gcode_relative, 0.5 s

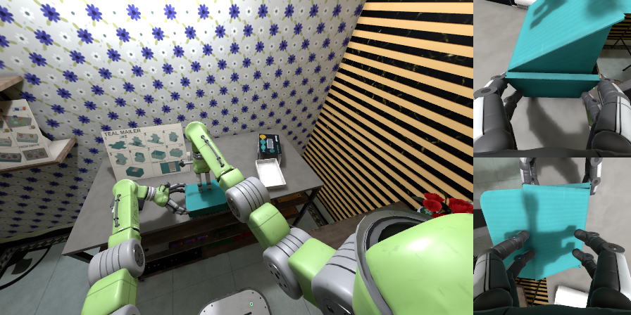R 574 2 973, -16 7 -98, 99 -2 -16, 71, tips 19 -44 146, 18 43 147, -18 43 147, -18 -38 146. L 579 106 868, -2 -79 -61, -100 2 0, 126, tips 18 74 146, 18 -69 146, -18 -60 148, -18 61 148. Base. Camera 113 -21 1566, 69 -20 -70, -28 -96 0

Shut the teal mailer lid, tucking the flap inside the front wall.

T1 G91 G1 X-21.0 Y-2.8 Z31.0 A0.1 B0.2 C1.4 S84.0
T1 M100 (thumb) 0.0 -4.3 0.0
T1 M100 (index) 0.0 4.2 0.0
T1 M100 (middle) 0.0 4.4 0.0
T1 M100 (ring) 0.0 -12.1 0.4
T2 G91 G1 X0.0 Y0.0 Z0.0 A0.0 B0.0 C0.0 S112.2
